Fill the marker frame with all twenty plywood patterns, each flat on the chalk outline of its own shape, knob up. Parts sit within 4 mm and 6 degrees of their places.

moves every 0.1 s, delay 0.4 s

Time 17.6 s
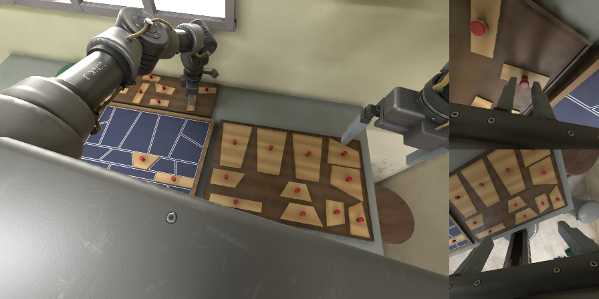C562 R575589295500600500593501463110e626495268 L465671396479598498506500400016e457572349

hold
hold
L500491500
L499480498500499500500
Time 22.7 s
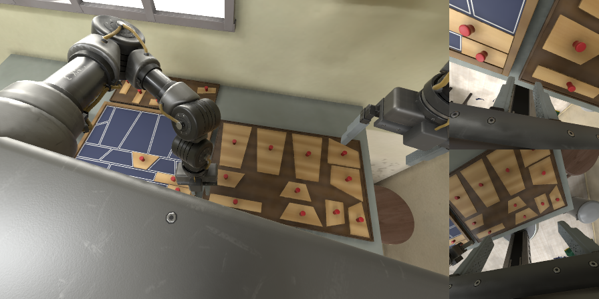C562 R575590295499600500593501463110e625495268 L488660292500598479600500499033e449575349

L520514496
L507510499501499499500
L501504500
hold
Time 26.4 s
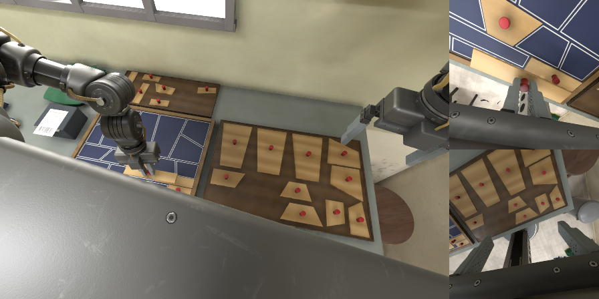C562 R575589295499600500593501463110e626495268 L434658311501598480600500504015e380561331

L491520503
L500512501
hold
L500500500
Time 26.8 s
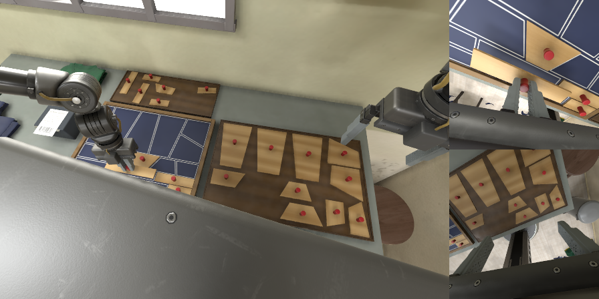C562 R575589295500600500593500463110e626495268 L418664315501598479600500504015e369561320

hold
hold
L500501500499500500500
L500503500
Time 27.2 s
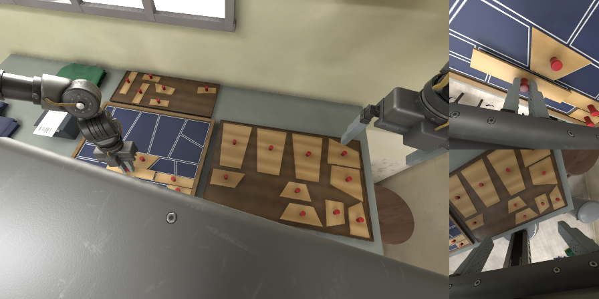C562 R575589295499600500593501463110e626495268 L418667315500598480600500504015e369563320

L501505500
L501506499
L500505499
L500503500500500499511
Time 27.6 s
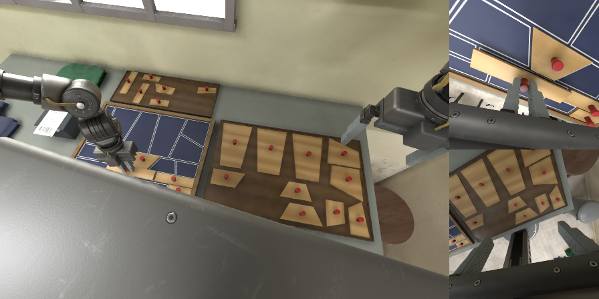C562 R575589295500600500593500463110e626495268 L418668315501598479600500504015e370563320

hold
hold
hold
hold
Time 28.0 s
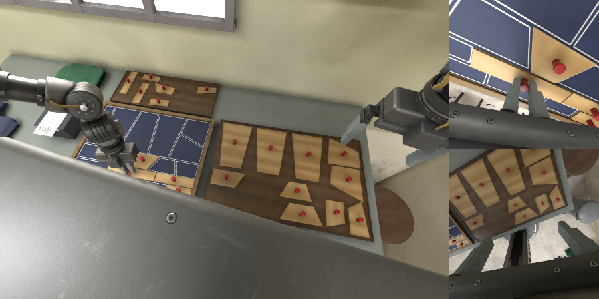C562 R575589295500600500593500463110e626495268 L418670315501598479600500504015e370564320

hold
L500489500
L504478501
L521474507502499500500e510488513
L540479513503499501507e527495530
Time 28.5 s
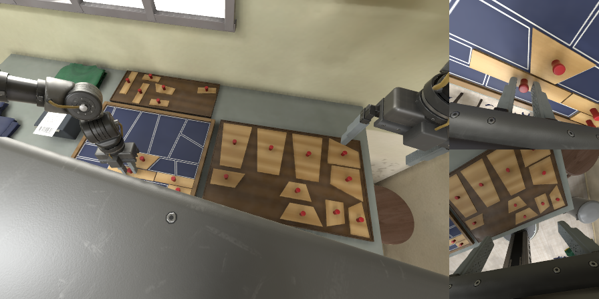C562 R575589295500600500593500463110e626495268 L418670315501598479600500504026e370564320

L551488517503500501500e541502539
L556496519503500501500e548505541
L556499519503500500500
L555500518503500500500
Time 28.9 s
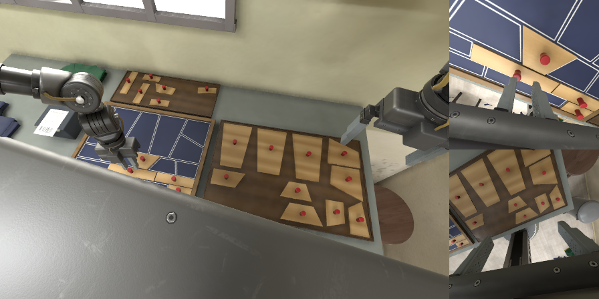C562 R575589295500600500593500463110e626495268 L426661318501598481600500505026e374561326

L554500517504500500500
L555500517504500500500
L556500518504500500500
L556500519503500500500
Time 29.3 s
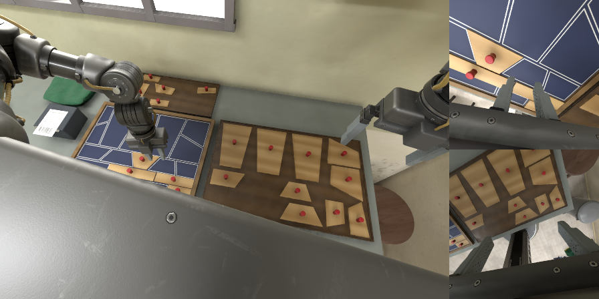C562 R575589295500600500593500463110e626495268 L449660326500599486600500505033e395563341

L555500518503500500500e555499513
L555499518504499500500
L555499518504499500500
L555500518504500500500
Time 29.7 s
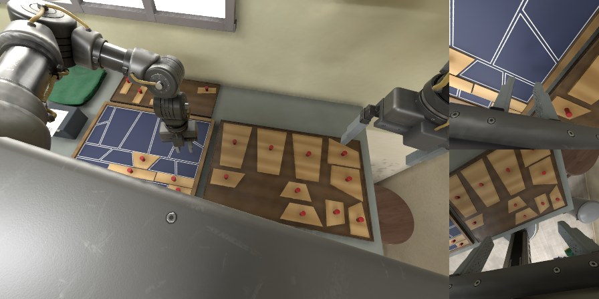C562 R575589295500600500593500463110e626495268 L472660333500600491600500505033e418565349

L553503517504500500500
L548507516504500500500
L534512511
L518514506502500499500
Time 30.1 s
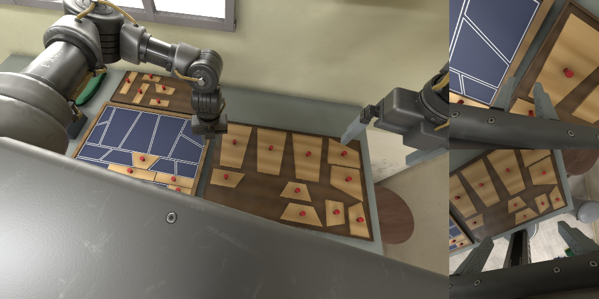C562 R575589295500600500593500463110e626495268 L496660341500600495600501506033e442565352

L506510503
hold
hold
hold
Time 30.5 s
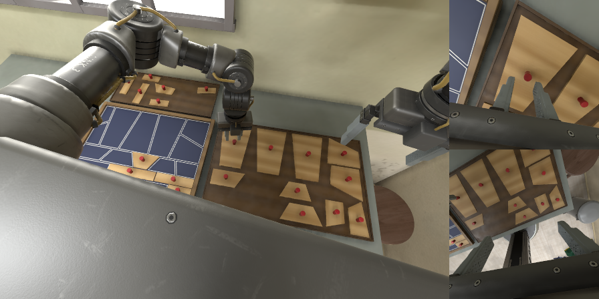C562 R575590295499600500593501463110e625495268 L510664346499600499600501506033e457568350

L500508499
L500516499500500500494
L500518500
L499515500501500500476
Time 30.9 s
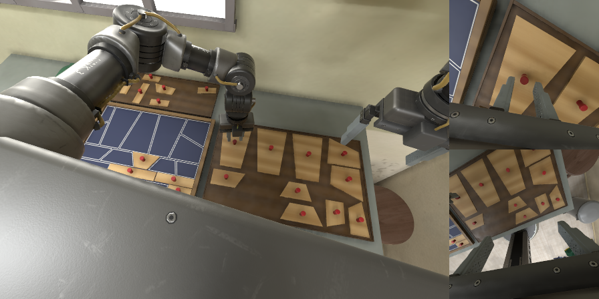C562 R575589295500600500593500463110e626495268 L511665346500600500600500506033e457569350

hold
L500502500500500500500
hold
hold
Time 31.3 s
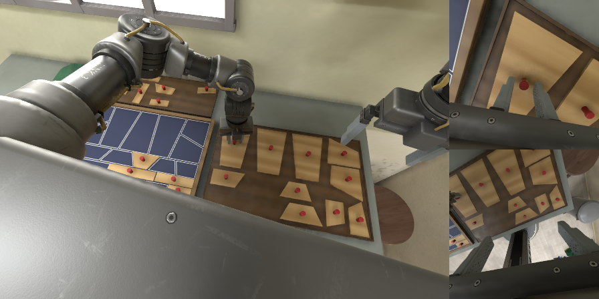C562 R575589295500600500593500463110e626495268 L511672346500600500600500506033e458573349

hold
hold
L500499499500500500494
hold
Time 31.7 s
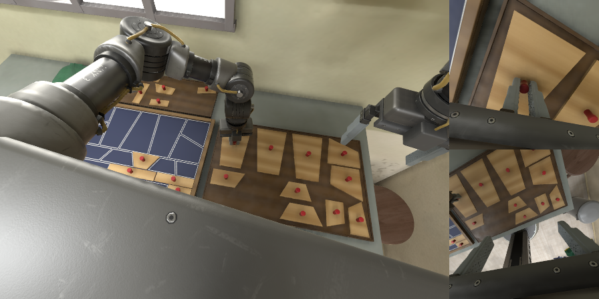C562 R575589295500600500593501463110e626495268 L511672346500600500600500506015e458574348

L500500500
hold
L500498500
L500489500
L498479500e496483505
L488470502
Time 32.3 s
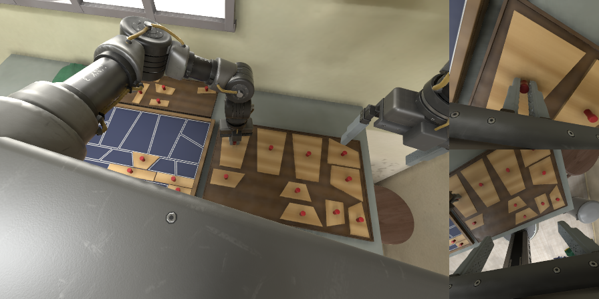C562 R575589295500600500593501463110e626495268 L511672346500600500600500506015e458574348

L474467504
L460475507
L450488509
L446497510
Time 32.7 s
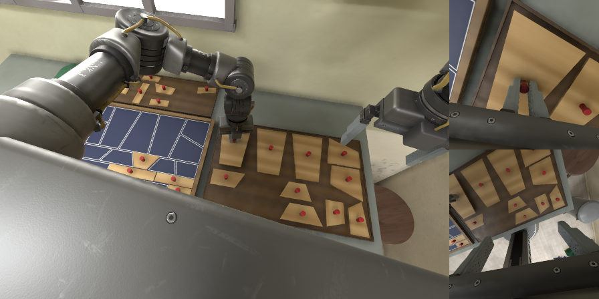C562 R575589295499600500593501463110e626495268 L509665346500600500600500506015e455568350

L446499510
L447500509e450493495
L447500509e450493492
L446500508e451494489
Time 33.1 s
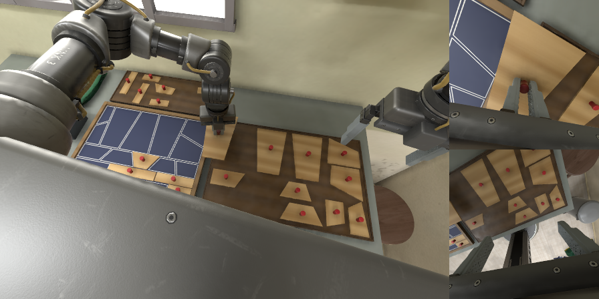C562 R575589295499600500593501463110e626495268 L490658350500600500600500506015e436562352

L445500509500501500500e451494486
L446500510e454494484
L446499509e456493482
L447499509500500501500
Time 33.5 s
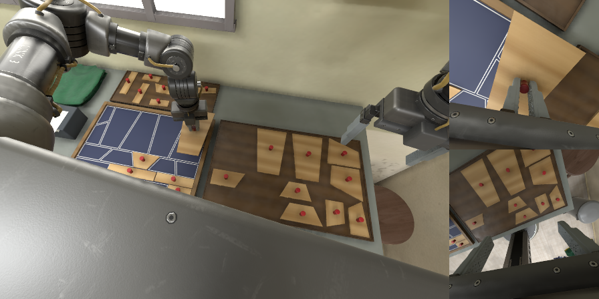C562 R575589295499600500593501463110e626495268 L468658353500600500600500506015e415560349

L447499509
L447500509
L445500509
L446500509
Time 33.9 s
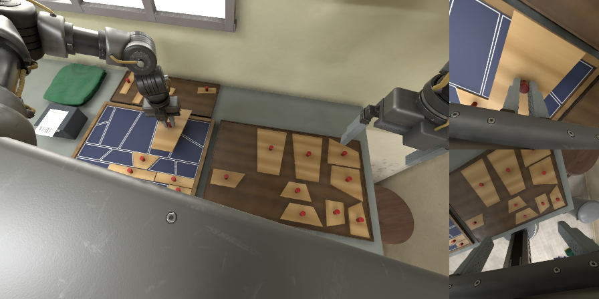C562 R575589295500600500593501463110e626495268 L448658357500600500600500505015e400558344

L447500509
L447500509
L448502509
L453510508e487500487
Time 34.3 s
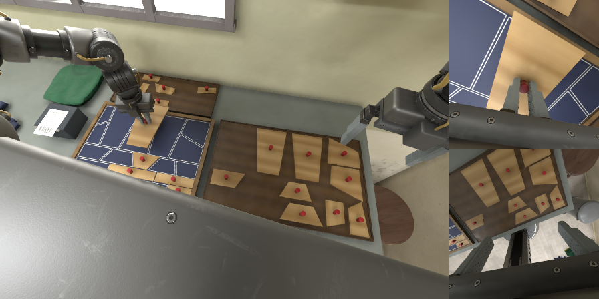C562 R575589295500600500593501463110e626495268 L422658362500600500600500505015e381556332

L462518506e495504495
L477521504
L491520502
L499512501
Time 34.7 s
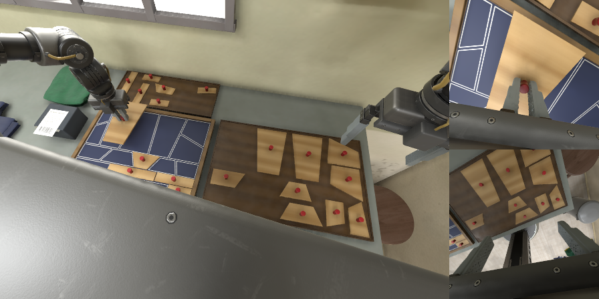C562 R575589295500600500593501463110e626495268 L403659365500600500600500505015e374555326

L501504500
hold
L501499499500501500500
hold
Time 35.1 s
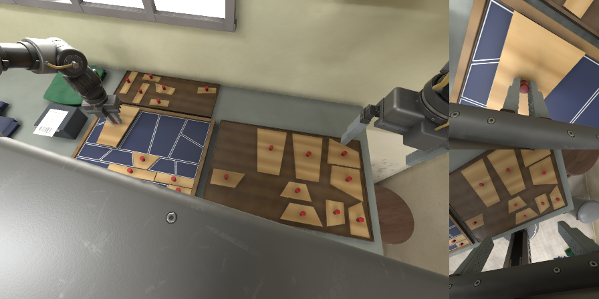C562 R575589295500600500593500463110e626495268 L395668366499600500600501505015e374558325

hold
L500501500
L500502500
L500504500
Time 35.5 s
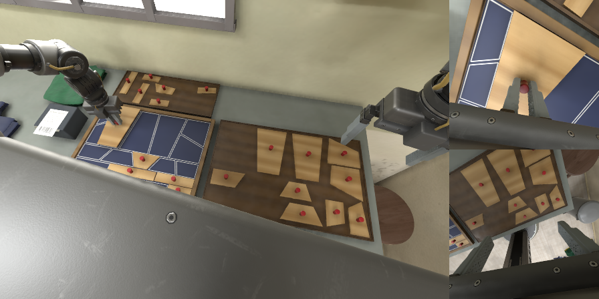C562 R575589295500600500593500463110e626495268 L395668366499600500600501504015e374558325

L500505499500500499500
L500505499
L499503500500500500511
hold
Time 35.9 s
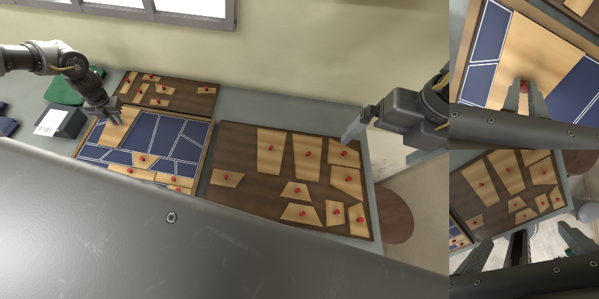C562 R575589295500600500593500463110e626495268 L395669366499600500600501504015e374559325

L500500500
hold
hold
hold
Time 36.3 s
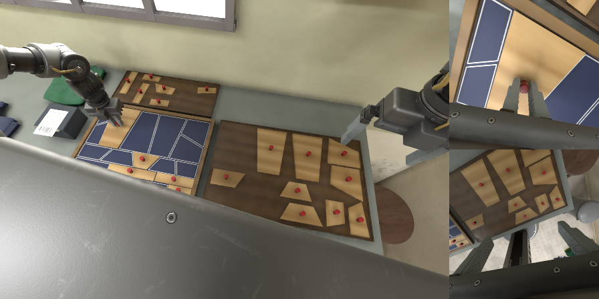C562 R575589295500600500593500463110e626495268 L395670366500600500600500504026e374560325

L501489500
L503478502499499500500
L515474513497495500500
L529478524494493499507
L540486533493492499500
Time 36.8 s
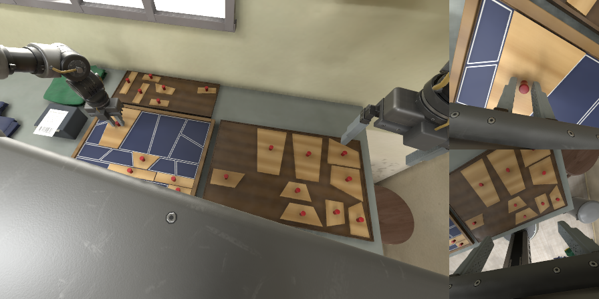C562 R575589295500600500593500463110e626495268 L395670366500600500600500504026e374560325

L543495536493491500500
L543500537493491500500
L542501536494491499500
L540503533494492499500
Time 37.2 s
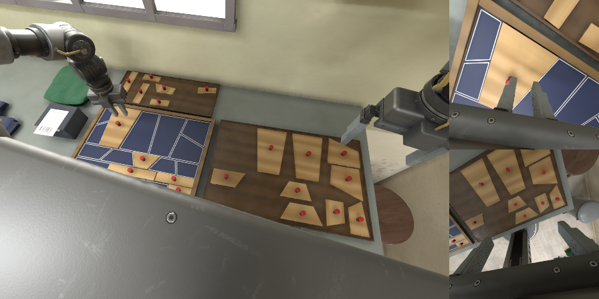C562 R575589295500600500593500463110e626495268 L403660374501600495599499511028e378557330

L535507529495493499500e579521522
L526511522497494499500e569525512
L515514515498496499500e553527503
L505510507499498500500e529519499
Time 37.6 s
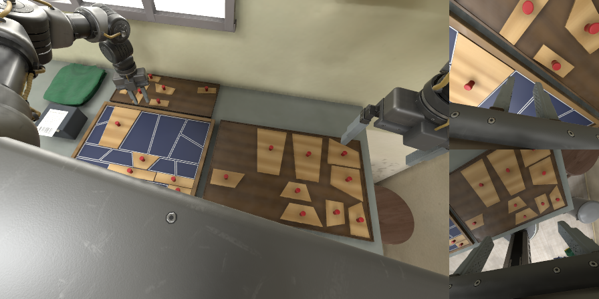C562 R575589295500600500593500463110e626495268 L423661390504599484597500525033e411562348

Le510507499
hold
hold
L500508500
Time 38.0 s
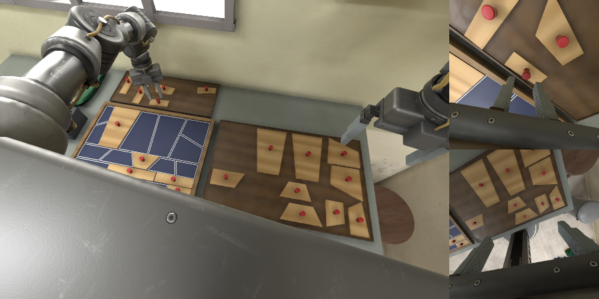C562 R575589295499600500593501463110e625495268 L430665396506598479595500531033e433572350

L500515500500500500494
L500518499
L500514500501500500476
L500508500
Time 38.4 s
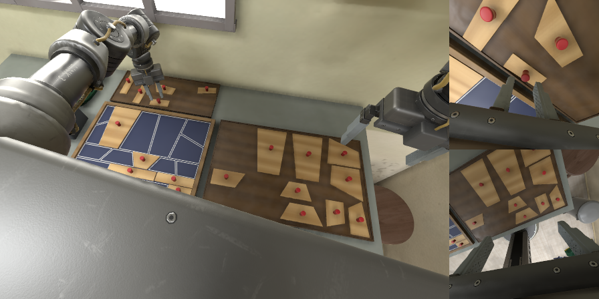C562 R575589295500600500593500463110e626495268 L431665397506598480595500531033e434572350

hold
hold
L500501500500500500494
hold
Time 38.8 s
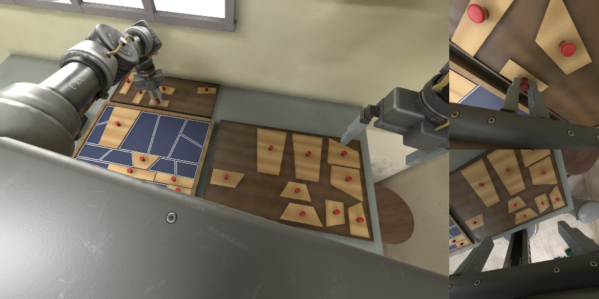C562 R575589295500600500593501463110e626495268 L430672396506598480595500531015e436578349

hold
L500491500
L501481499
L510472493
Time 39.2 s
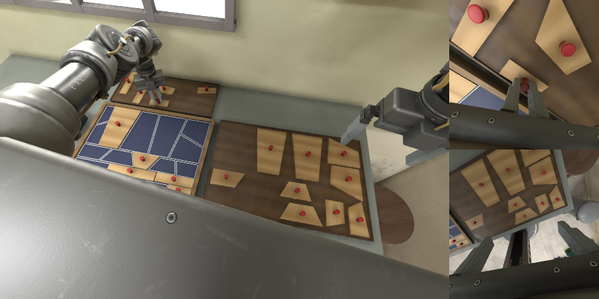C562 R575589295500600500593501463110e626495268 L430672396506598481595500531015e436578349

L523469484499500500500e464462505
L534473478499501500500e464467501
L541483471
L544492467499501499500
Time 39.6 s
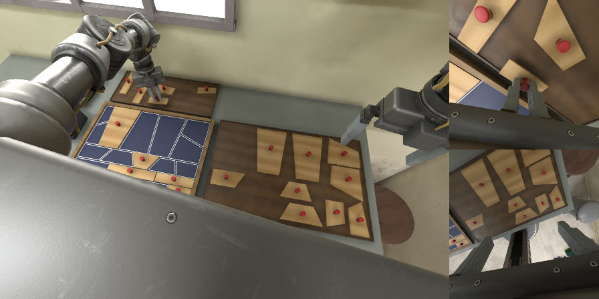C562 R575589295500600500593500463110e626495268 L432666395506598481595500532015e430571350

L543496465500501499500
L539500461
L536500457499501500500
L530500455
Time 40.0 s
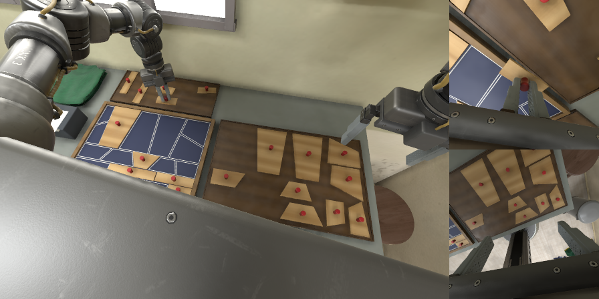C562 R575589295500600500593501463110e626495268 L448657385506598481595500530015e418561350

L526500451499501499500
L518500448
L511500447500501500500e490504496
L502501446499501500500
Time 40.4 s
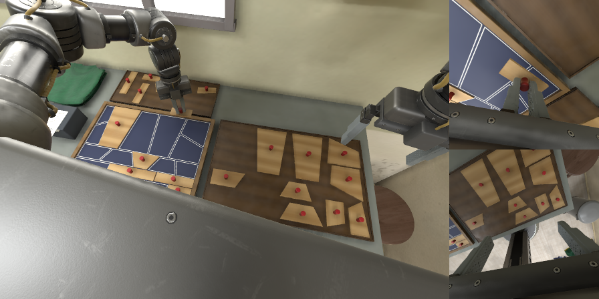C562 R575589295500600500593501463110e626495268 L463657367505598481596500529015e415563349

L494500446499501500500
L486500447499501500500
L480500448
L475500451499501500500
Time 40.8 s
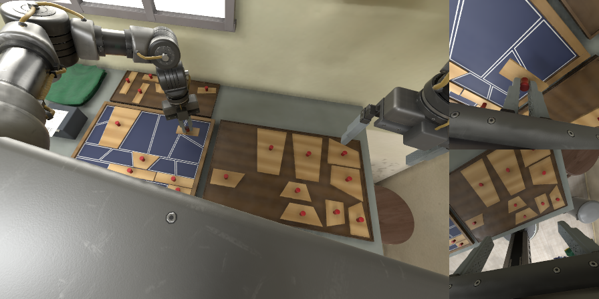C562 R575589295499600500593501463110e626495268 L468657345506598481596500528015e410565347

L471501454e473503486
L468502457500501500500
L466504458
L467510462499501500500
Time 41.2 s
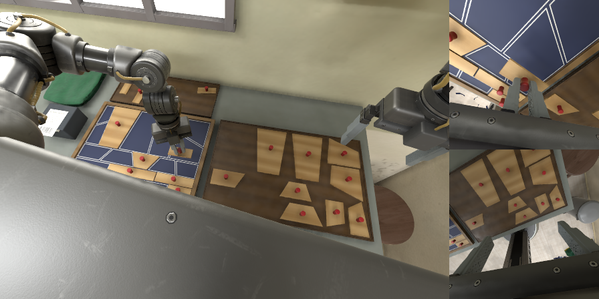C562 R575589295499600500593501463110e626495268 L460657324505598480596500526015e400569342

L470517468499501500500
L480520481
L491520492
L498513499
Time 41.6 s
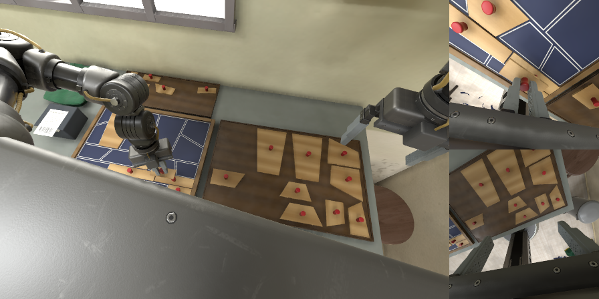C562 R575589295499600500593501463110e626495268 L446660306505598480597500525015e388571334

hold
hold
hold
L501501500
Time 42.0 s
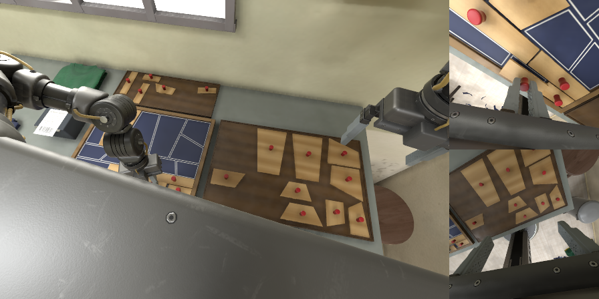C562 R575589295500600500593500463110e626495268 L441667301505598480597500525015e383576329

L501503500
L501505500
L500506500
L500505500
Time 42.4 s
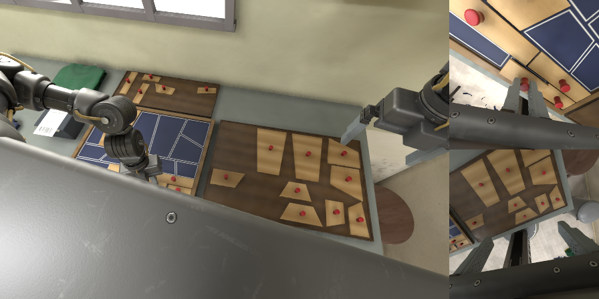C562 R575589295500600500593500463110e626495268 L441667302505598480597500525015e383576329

L500503500500500500511
hold
hold
hold
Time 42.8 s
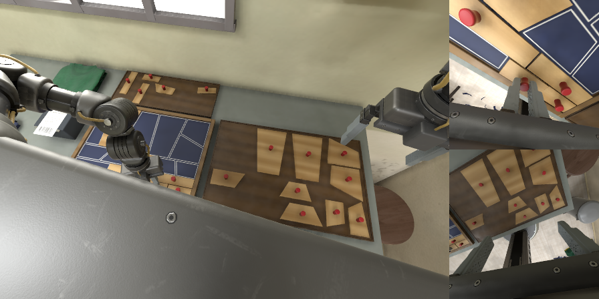C562 R575589295500600500593501463110e626495268 L441670301505598480597500525015e383577329

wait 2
L500491500
L503481500501500500500
L517477502502500500500e519490518
L532479504503499501507
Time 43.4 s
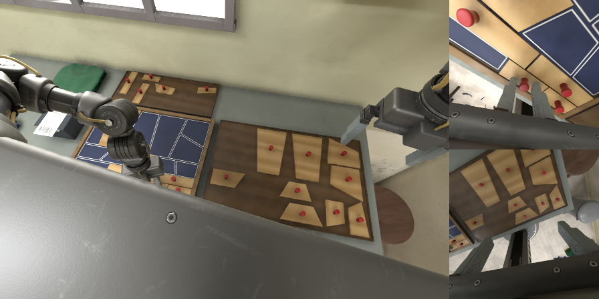C562 R575589295500600500593500463110e626495268 L441670301505598480597500525026e383577329

L544486507504499502500e560496539
L550493508504499502500e571497537
L551498508504498502500e574496531
L550500507504498501500e574490524
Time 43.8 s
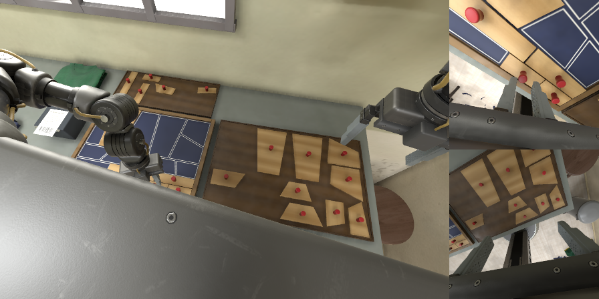C562 R575589295500600500593500463110e626495268 L446663302505598482597499525026e391574336

L550500507505499501500e572490518
L550500507505499501500e568494510
L550500507505498501500e563495504
L550501507504498501500e562487501
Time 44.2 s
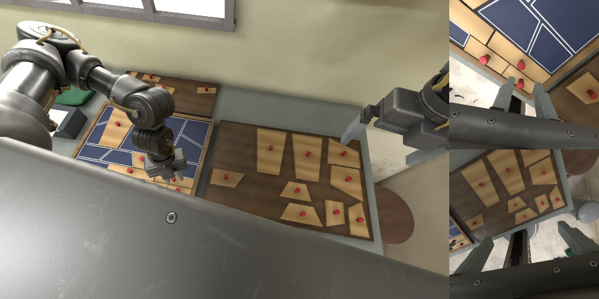C562 R575589295500600500593500463110e626495268 L466660305503599488596500528033e421572348

L547504508504499501500e558489496
L541507506504499501500
L527511504503499501500
L515513502
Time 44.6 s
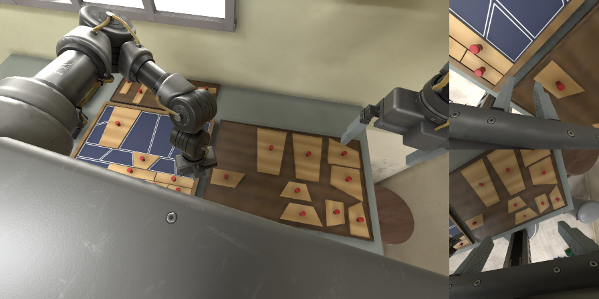C562 R575590295500600500593500463110e626495268 L487660308502600495595500530033e449568351

L505509502501500500500
hold
L499500500
hold
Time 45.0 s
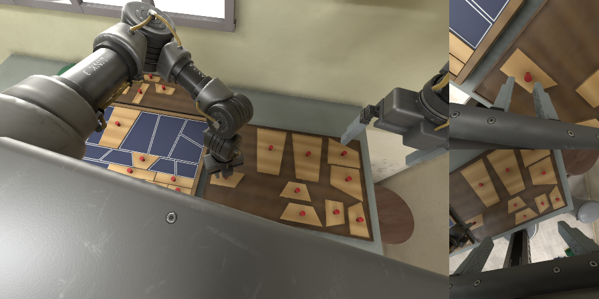C562 R575590295499600500593501463110e626495268 L502664310499600499595501531033e463569349

hold
L500500500
L500504500
L500512500
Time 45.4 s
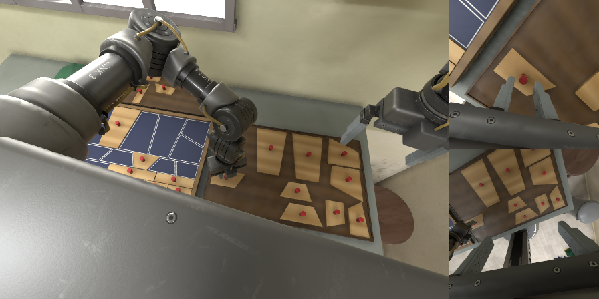C562 R575589295500600500593500463110e626495268 L503665311500600500595500531033e463570348

L500517500500500499494
L500517499
L499511500500500500476
L500504500
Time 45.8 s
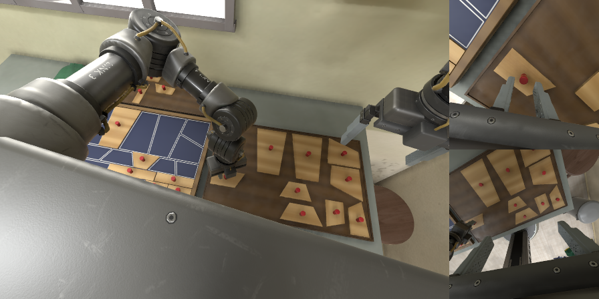C562 R575589295500600500593501463110e626495268 L503667311500600500595500531033e463572348

hold
hold
L500489500500500500494
L497477500
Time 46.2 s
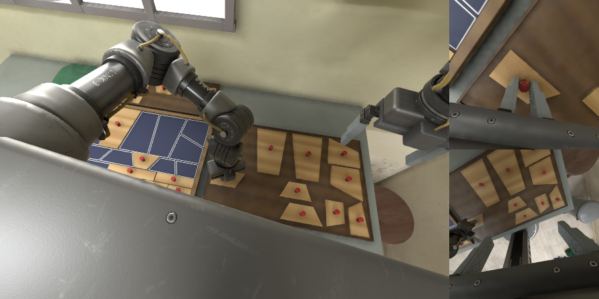C562 R575589295500600500593501463110e626495268 L503672311500600500595500531015e462576347

L485468503
L470467506e474470512
L455477509e458477511
L446490511e444488508
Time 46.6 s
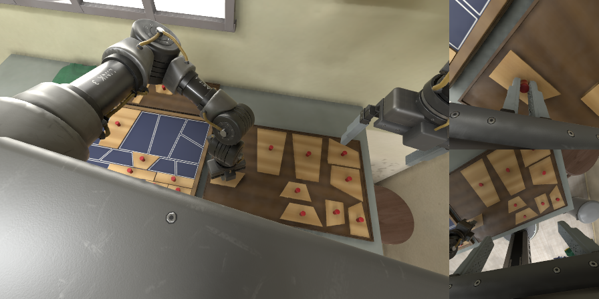C562 R575590295500600500593501463110e626495268 L502668311500600500595500531015e462572348

L442498512e436495503
L442500512e432496498
L443500511e429497492
L443500511e426495486
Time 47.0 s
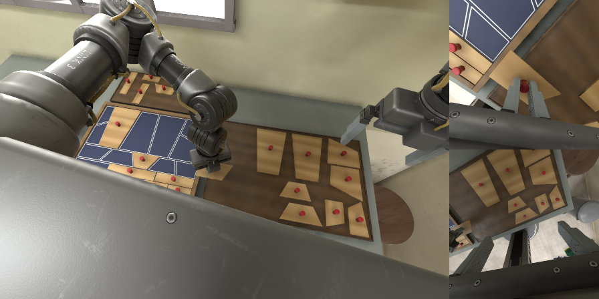C562 R575590295499600500593501463110e626495268 L486658314500600500595500531015e446564352

L442500511e425493479
L443500511
L442500512
L443500512500501500500
